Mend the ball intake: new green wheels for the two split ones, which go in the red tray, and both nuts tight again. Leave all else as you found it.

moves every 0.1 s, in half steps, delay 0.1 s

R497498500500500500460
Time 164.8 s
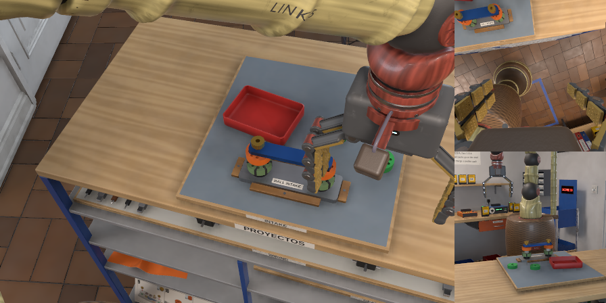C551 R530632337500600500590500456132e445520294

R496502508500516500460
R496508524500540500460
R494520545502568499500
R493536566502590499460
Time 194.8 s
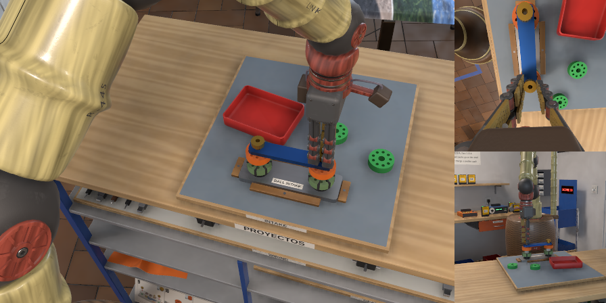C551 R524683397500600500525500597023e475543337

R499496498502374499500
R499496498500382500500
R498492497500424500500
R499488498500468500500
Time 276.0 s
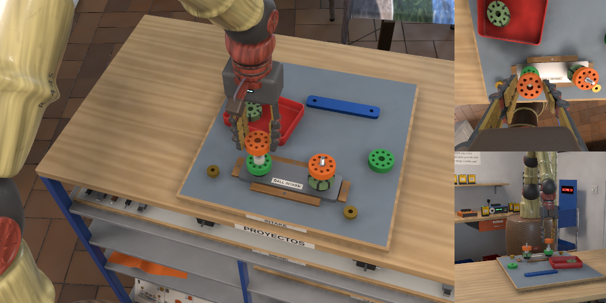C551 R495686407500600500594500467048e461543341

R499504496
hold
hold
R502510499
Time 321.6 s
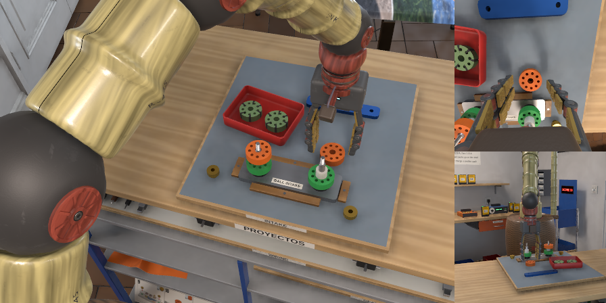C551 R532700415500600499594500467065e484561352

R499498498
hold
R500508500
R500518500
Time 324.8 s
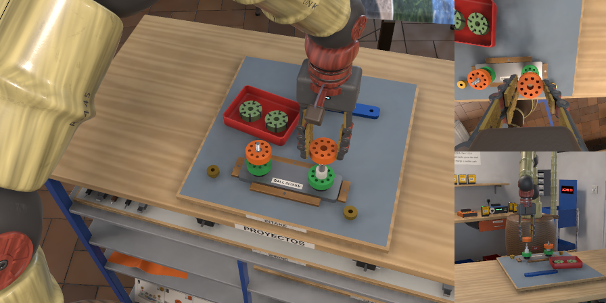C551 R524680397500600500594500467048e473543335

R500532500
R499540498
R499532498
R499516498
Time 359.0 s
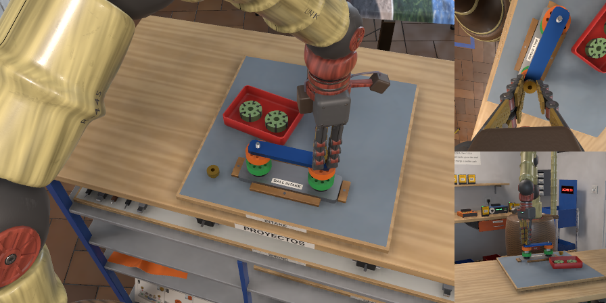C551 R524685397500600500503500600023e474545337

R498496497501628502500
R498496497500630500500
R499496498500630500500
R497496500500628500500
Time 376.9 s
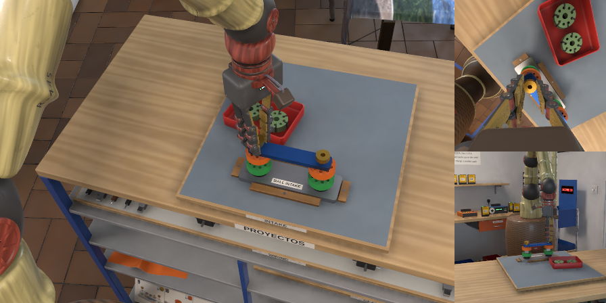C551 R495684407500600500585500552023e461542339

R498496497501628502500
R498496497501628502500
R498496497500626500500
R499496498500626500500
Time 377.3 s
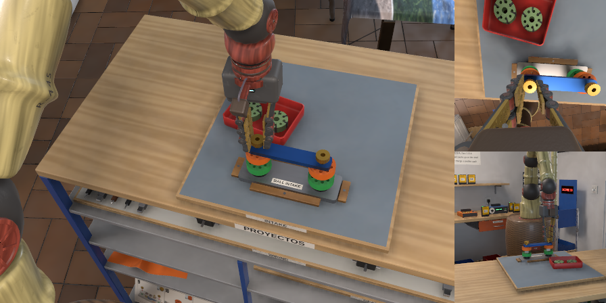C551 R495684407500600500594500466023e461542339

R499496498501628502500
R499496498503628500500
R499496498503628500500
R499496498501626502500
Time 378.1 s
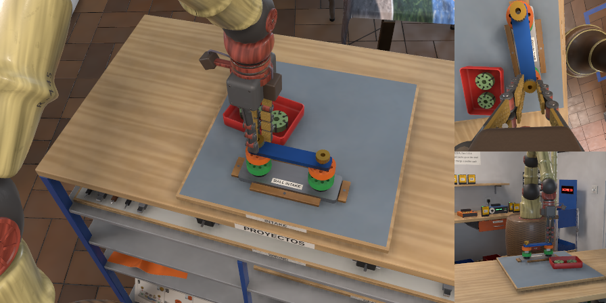C551 R494684407500600500446500416023e461542340

R502498499500626500510
R502498499503626500500
R500498497502618499500
R502498496500578500500
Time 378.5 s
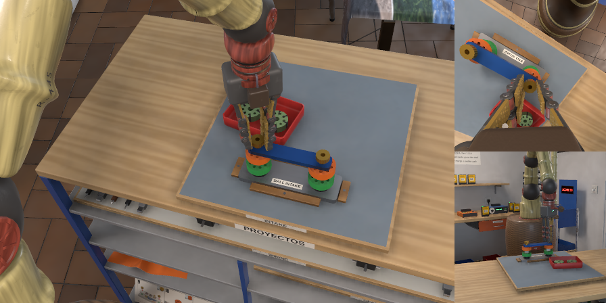C551 R495684407500600500401500489024e461542340

R499498496500524500500
R500496497500456500500
R499496496500404500500
R500496497500378500500
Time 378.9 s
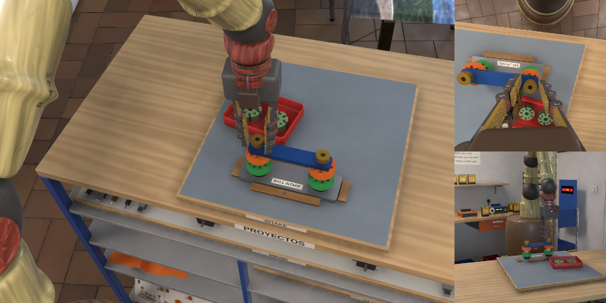C551 R495684407500600500401500511033e461542340

R500498497500374500500
R500496497500374500500
R500496497500372500500
R500496497500372500500
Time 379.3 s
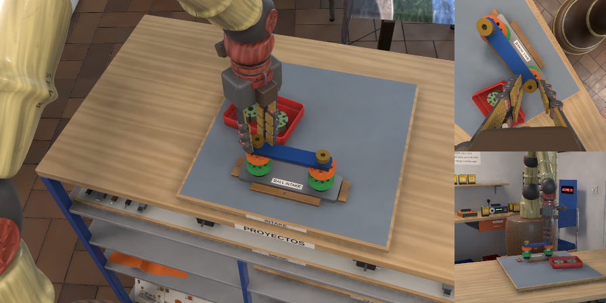C551 R495684407500600500427500431033e461542340

R500498497500374500500
R500498497500374500500
R502498496500372500500
R502496496499372498500
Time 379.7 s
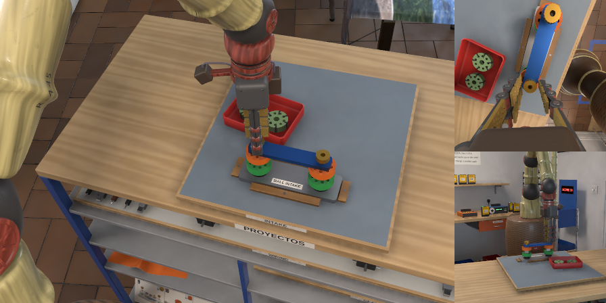C551 R494684407500600500508500400033e461542340

R500496497499374498500
R499496498500374500500
R502498499500374500500
R502498499500372500500
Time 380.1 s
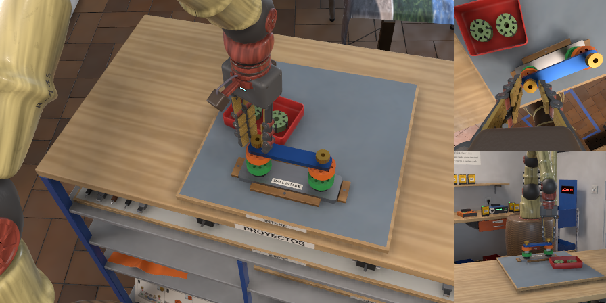C551 R494684407500600500583500444033e461542340

R500496497500372500500
R500496497500372500500
R500496497500374500500
R500498497500374500500
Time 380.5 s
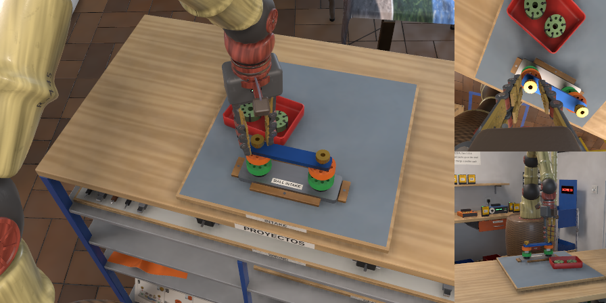C551 R495684407500600500595500530033e461542340

R500498497500374500500
R500496497502372499500
R500496497502372499500
R500496497500374500500
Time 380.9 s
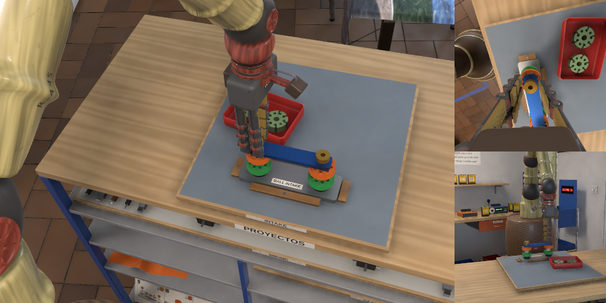C551 R495684407500600500537500593033e461542340

R500498497499374498485
R502498499500372500500
R500496497500380500500
R500496497500424500500
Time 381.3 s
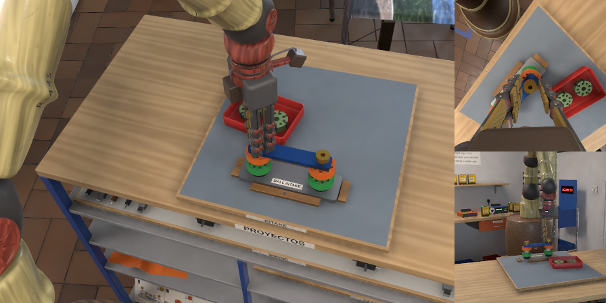C551 R495684407500600500450500587033e461542340

R500496497500470500500
R500498497500494500500
hold
hold
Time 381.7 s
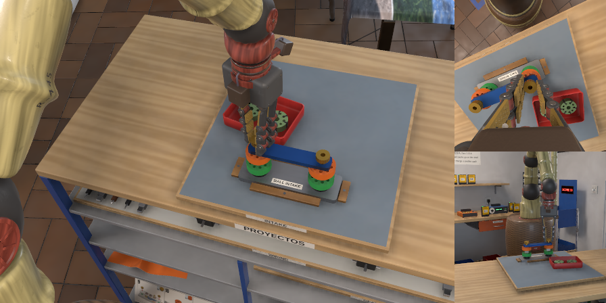C551 R495684407500600500424500565024e461542340

R500498497500500500493
R500498497500500500504
hold
hold
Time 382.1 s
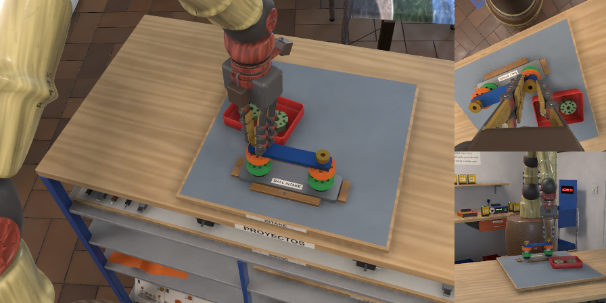C551 R495684407500600500424500565023e461542340

R500498497502550499500
R500498497502600499500
R500498497501626502500
R500498497501626502500
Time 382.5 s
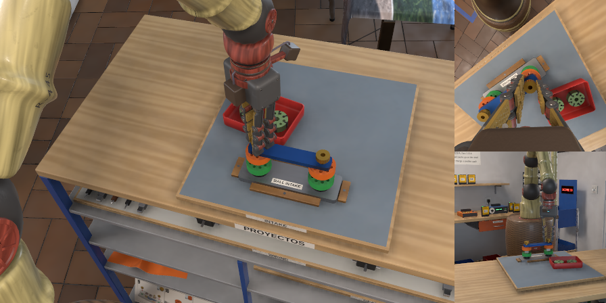C551 R495684407501600500449500586023e461542340

R500498497501628502500
R500498497501628502500
R500498497501628502500
R500498497500626500500
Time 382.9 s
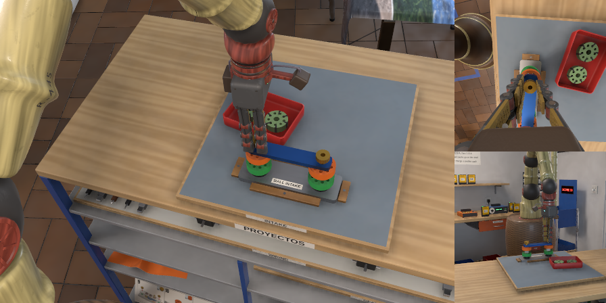C551 R495684407500600500535500594023e461542340

R500498497500626500500
R500498497500628500500
R500498497503628500500
R500498497503626500500
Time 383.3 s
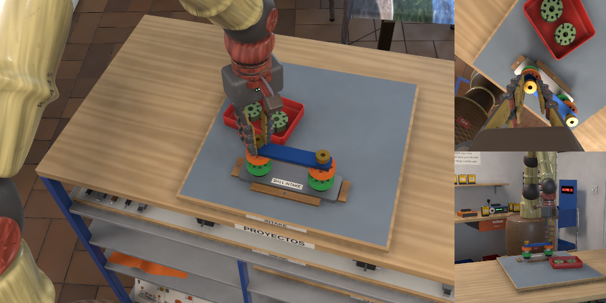C551 R495684407500600500595500532023e461542340

R500498497500626500500
R500498497500628500500
R500498497501628502500
R500498497501628502500
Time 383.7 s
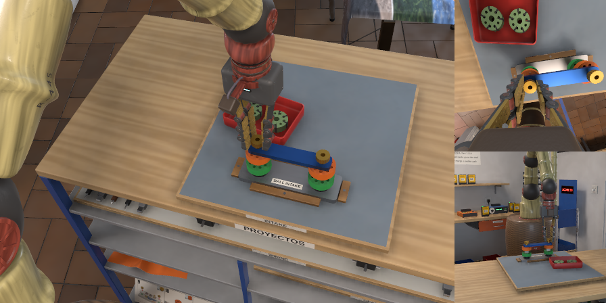C551 R495684407500600500584500446023e461542340

R500498497501626502500
R500498497501626502500
R500498497501628502500
R500498497500628500500
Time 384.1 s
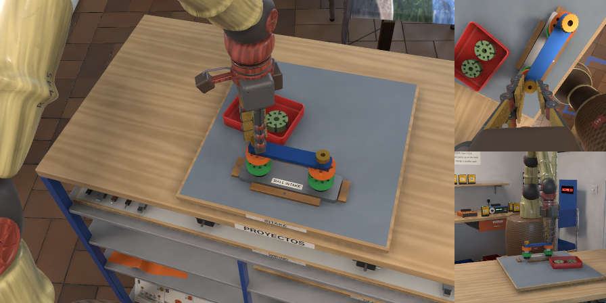C551 R495684407500600500511500401023e461542340

R500498497502628499500
R500498497502626499500
R500498497503626500500
R500498497503628500510
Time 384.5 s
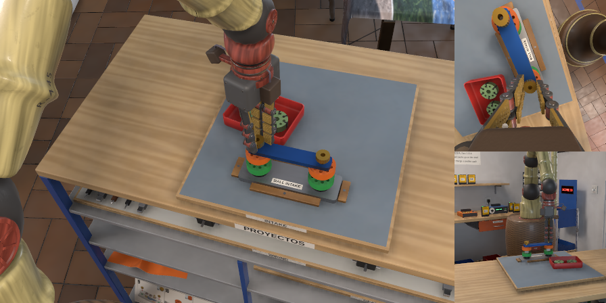C551 R495684407500600500429500430023e461542340

R500498497501628502500
R500498497500620500500
R500498497500578500500
R500496497500524500500
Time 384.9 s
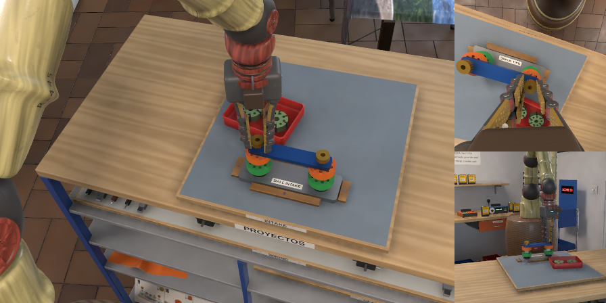C551 R495684407500600500400500510024e461542340

R500496497500456500500
R502496499502404499500
R502498499500378500500
R500496497500372500500
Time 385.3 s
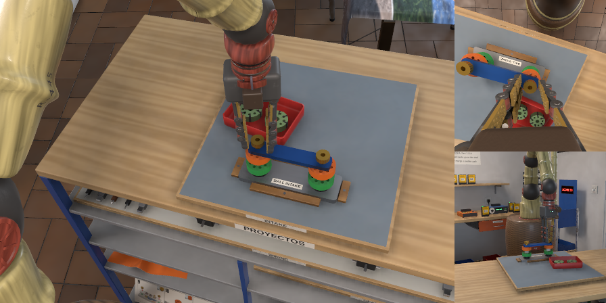C551 R495684407500600500400500491033e461542340

R500496497500372500500
R500496497500372500500
R500498497500374500500
R500498497500374500500
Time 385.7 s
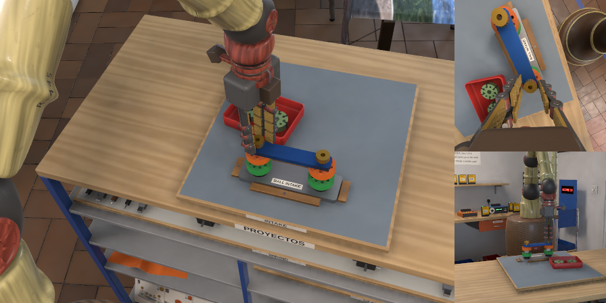C551 R495684407500600500445500417033e461542340

R500496497500374500500
R500496497500372500500
R500496497500372500500
R500498497500374500500
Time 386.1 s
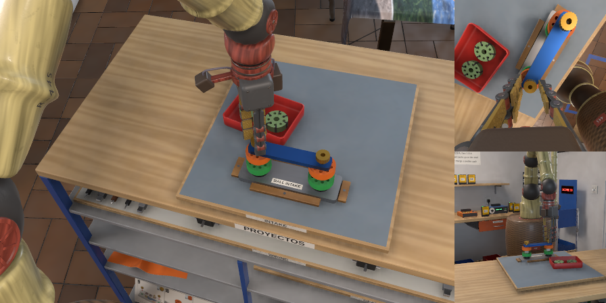C551 R495684407500600500530500405033e461542340

R500498497499374498500
R500498497500372500500
R500496497500372500500
R503496498500374500500
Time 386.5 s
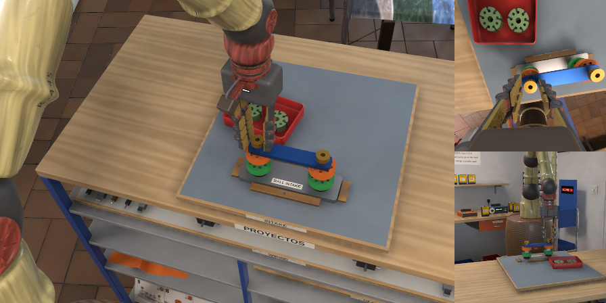C551 R494685407500600500593500464033e461542340

R502496499502374499500
R500498497502372499500
R500498497500372500500
R500496497499374498500
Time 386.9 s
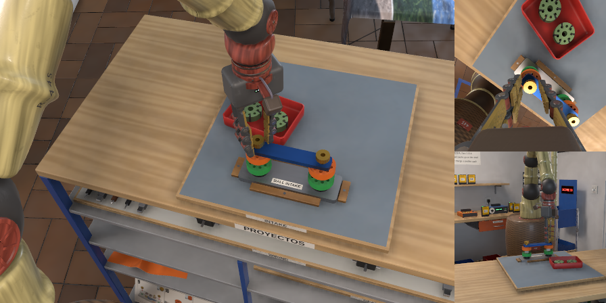C551 R495684407500600500586500550033e461542340

R500496497499374498500
R500496497500372500500
R500498497500372500500
R500498497500374500485
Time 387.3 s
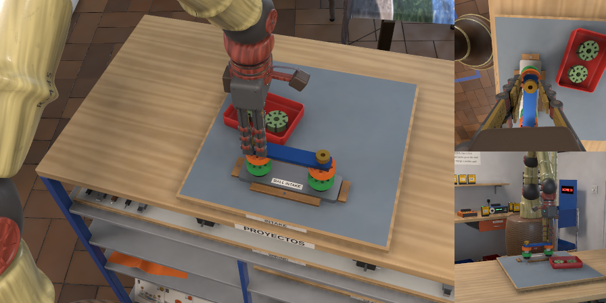C551 R495684407500600500515500599033e461542340

R500496497500374500500
R500496497500382500500
R500496497500422500500
R500498497500468500500
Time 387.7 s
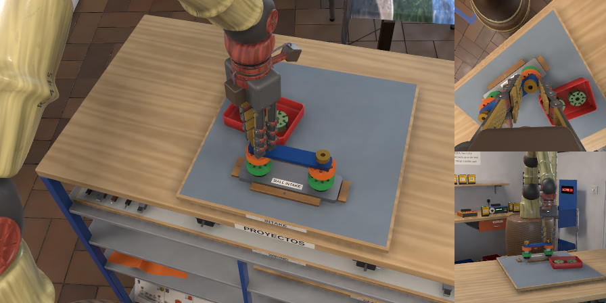C551 R495684407500600500434500575033e461542340

hold
hold
hold
R500496497500500500493
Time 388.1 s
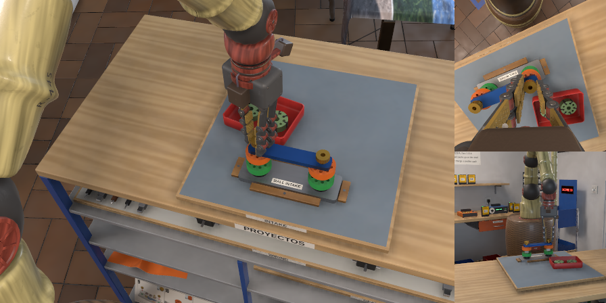C551 R495684407500600500424500565024e461542340

R500496497500500500504
hold
hold
R500496497502550499500
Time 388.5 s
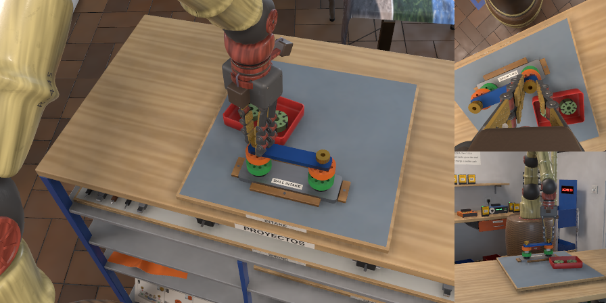C551 R495684407500600500424500565023e461542340

R500498497502600499500
R500498497501626502500
R500498497501626502500
R500498497501626502500
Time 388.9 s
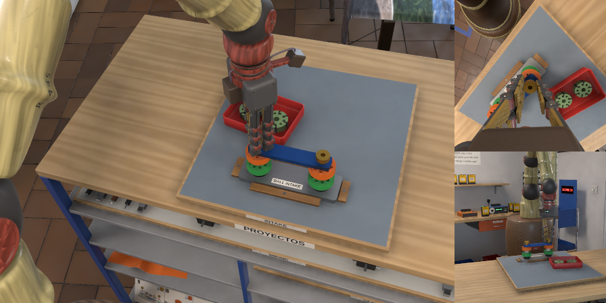C551 R495684407500600500469500595024e461542340

R500498497501626502500
R500498497501628502500
R500498497501628502500
R500498497500628500500
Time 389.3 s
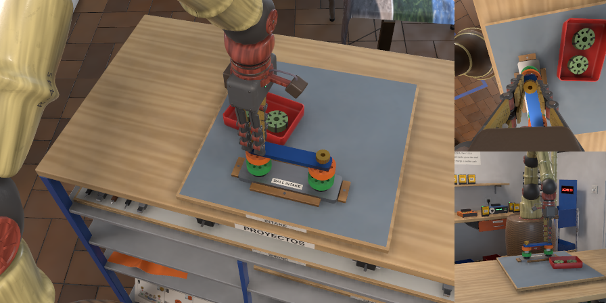C551 R495684407500600500555500584024e461542340

R500498497500628500500
R500498497500626500500
R499498496503626500500
R499498496503626500500
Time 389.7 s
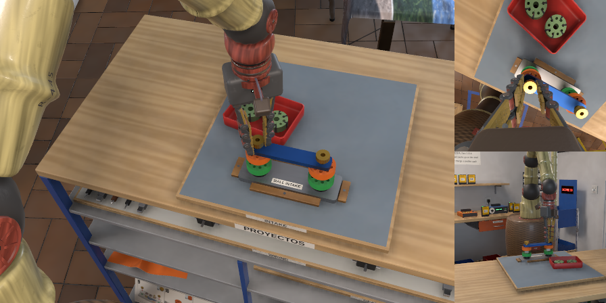C551 R495685407500600500600500510023e461542340

R499498496501628502500
R500498497498628501500
R500498497500628500500
R500498497501626502500
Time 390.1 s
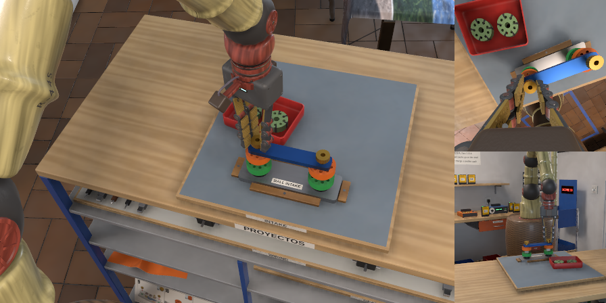C551 R495685407500600500570500429024e461542340

R500498497501626502500
R500498497501628502500
R500498497502628499500
R499498498502628499500
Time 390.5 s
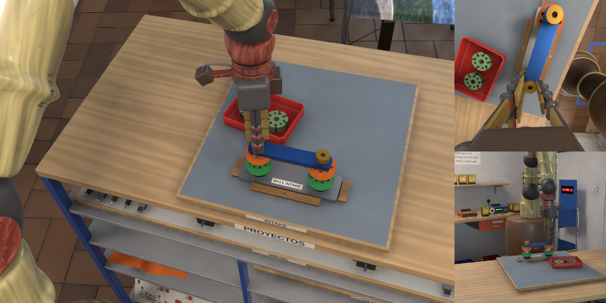C551 R495685407500600500488500401023e461542340

R500498497503626500500
R500498497503626500500
R500498497503628500510
R500498497500628500500
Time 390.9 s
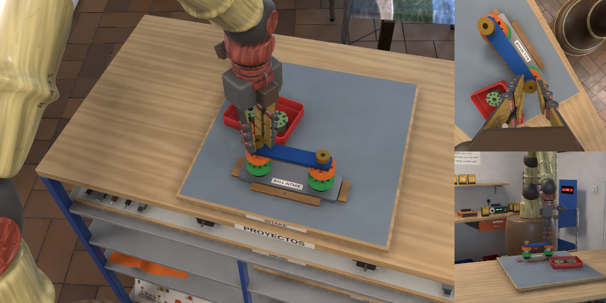C551 R495685407500600500415500447024e461542340

R500498497500620500500
R500496497500578500500
R500496497500524500500
R500496497500456500500
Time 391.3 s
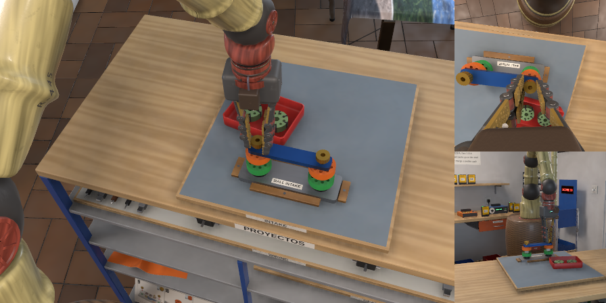C551 R495685407500600500402500521025e461542340

R502498499500404500500
R502498499500378500500
R500496497500372500500
R500496497500372500500
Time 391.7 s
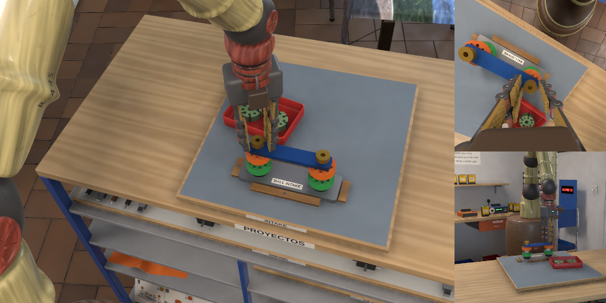C551 R495685407500600500405500470034e461542340

R500496497500372500500
R500498497500374500500
R500496497500374500500
R500496497500374500500
